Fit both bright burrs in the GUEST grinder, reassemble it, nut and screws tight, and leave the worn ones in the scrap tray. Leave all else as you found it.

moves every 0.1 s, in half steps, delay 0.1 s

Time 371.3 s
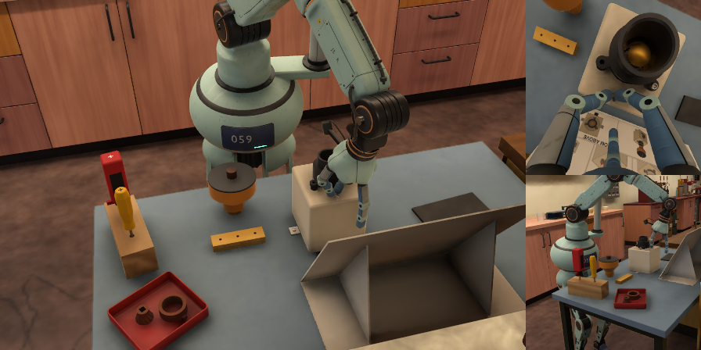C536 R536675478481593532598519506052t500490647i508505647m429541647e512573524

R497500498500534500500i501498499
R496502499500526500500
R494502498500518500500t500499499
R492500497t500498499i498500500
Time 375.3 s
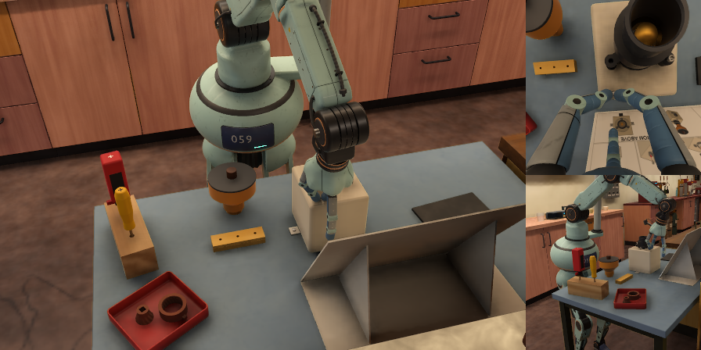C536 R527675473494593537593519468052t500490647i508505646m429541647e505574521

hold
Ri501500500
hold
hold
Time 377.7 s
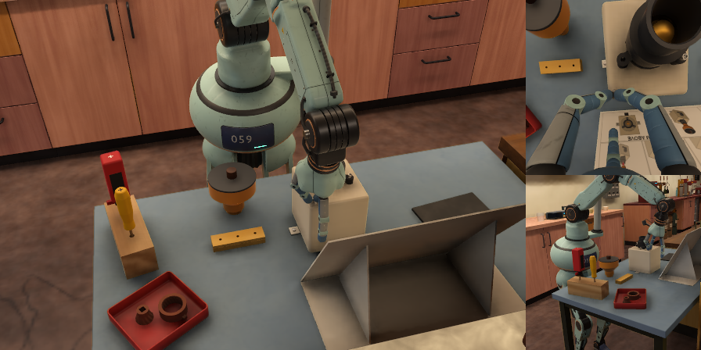C536 R523675472494593537593519468052t500490646i509505646m429541647e503574520

R496500499
hold
R498500499
R498500499
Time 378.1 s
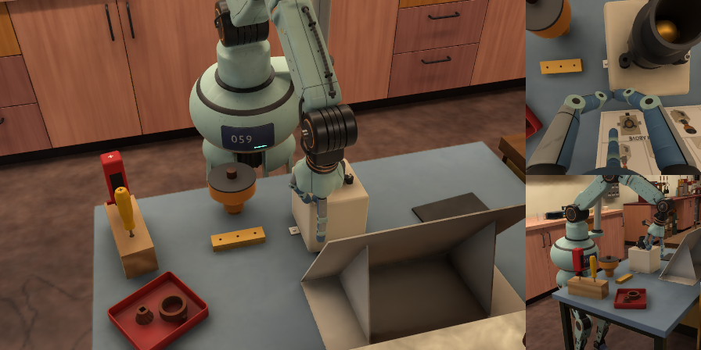C536 R523675471494593537593519468052t500490646i509505646m429541647e503574520

R496500499
hold
hold
hold
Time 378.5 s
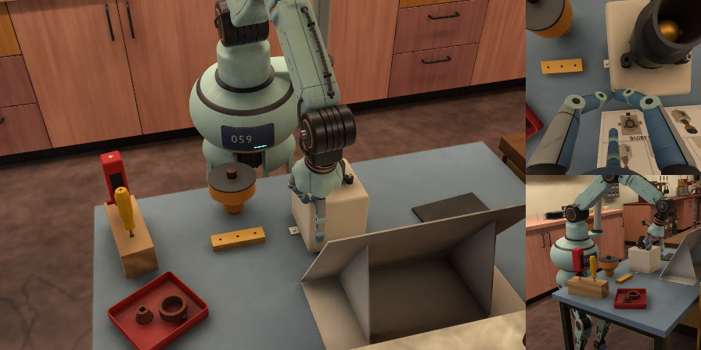C536 R522675471494593537593519468052t500490646i509505646m429541647e503574520

hold
hold
hold
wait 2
R498500499
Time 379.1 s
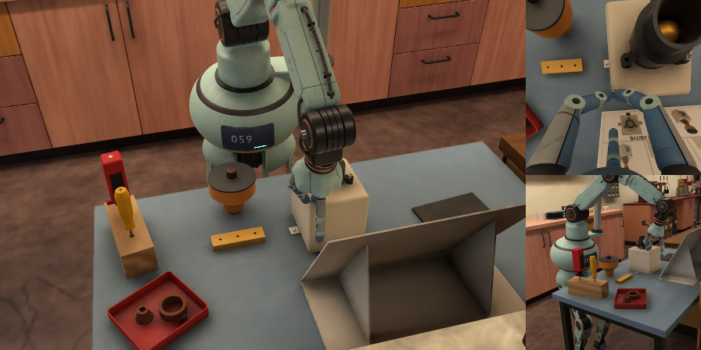C536 R522675471494593537593519468052t500490646i509505646m429541647e503574520

hold
hold
hold
hold
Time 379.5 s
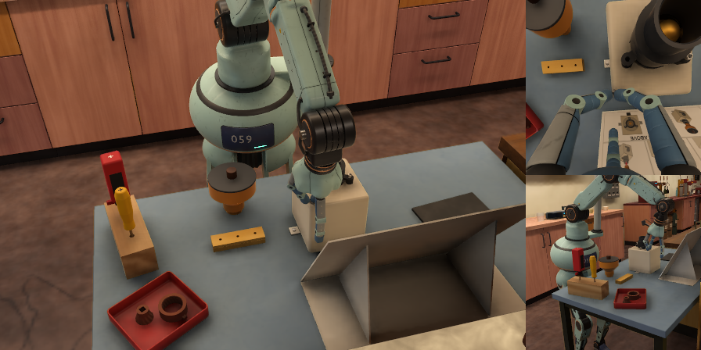C536 R522675471494593537593519468052t500490646i509505646m429541647e503574520

R498500499
hold
hold
hold
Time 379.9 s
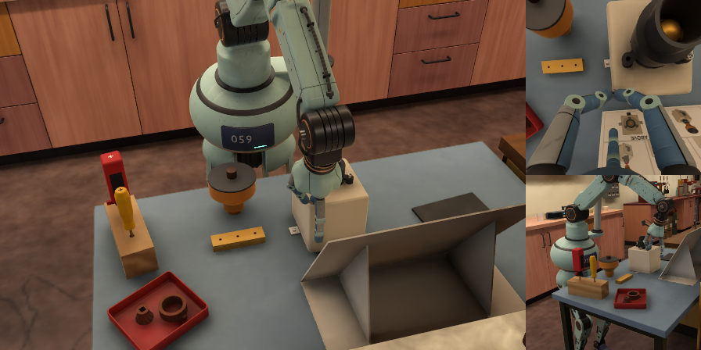C536 R522675471494593537593519468052t500490646i509505646m429541647e503574520

hold
Ri499500500m499500499
R500498500
R500494500
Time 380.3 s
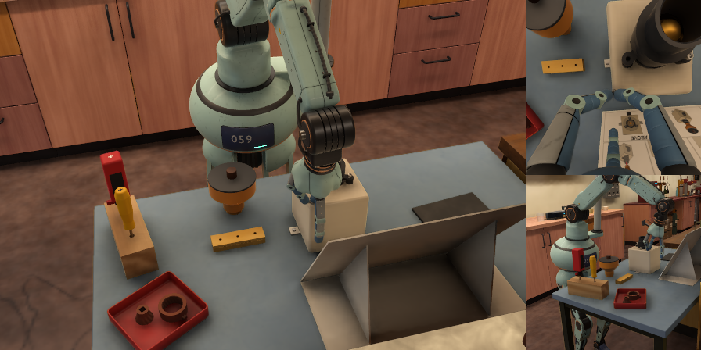C536 R522675471494593537593519468052t500490646i509505646m429541647e503574520

R500492500m501500500
R500490500m501500500
R500490500
R500494500
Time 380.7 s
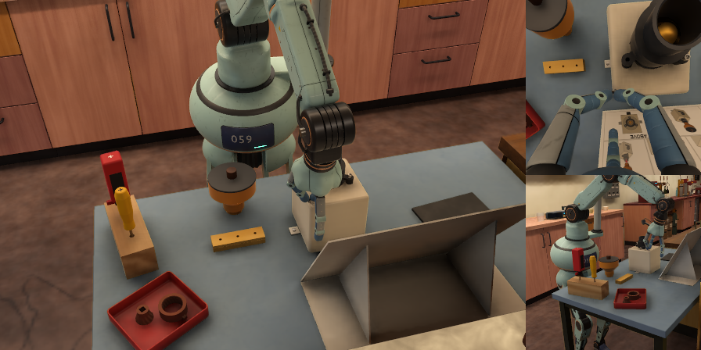C536 R522673471494593537593519468051t500490646i508505646m429541646e502573521

Rm501500500
hold
hold
Ri501500500m500499501
hold
hold
Ri501501500m499500500
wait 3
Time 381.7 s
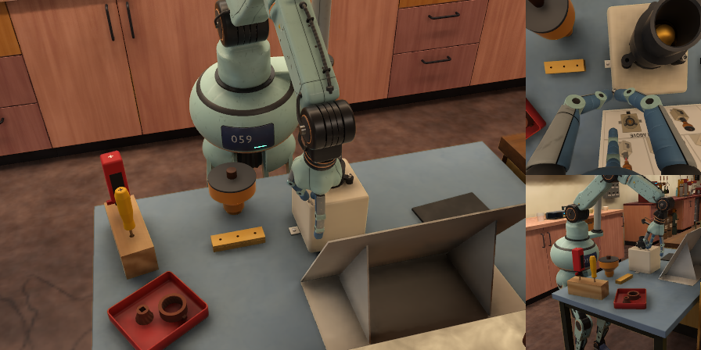C536 R522673471494593537593519468053t500490646i510505646m429541647e502573521

Rm500501500
hold
Ri501500500
Rm499500500
hold
R500500500498500499500i501501500
R500498500495498496500m499500500
R499496502489494495500
R498494506483490490500
